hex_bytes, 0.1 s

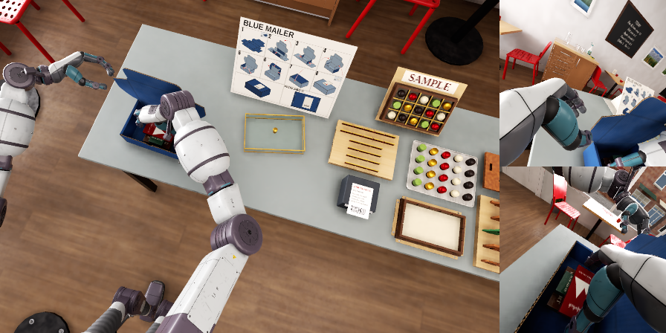R -317 1075 472, 0 100 -1, -94 1 33, 119, tips 21 -19 149, 30 135 151, 6 135 152. L -497 967 622, 84 50 -22, -25 0 -97, 42, tips 21 -27 153, 30 -89 154, 6 -89 154. Base. Camera 1936, 2 96 29, 100 -2 0

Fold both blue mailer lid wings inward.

8017FF7D480080080000D800800800800800800800800800800800800800800800A62800800800800800800800800800800800800
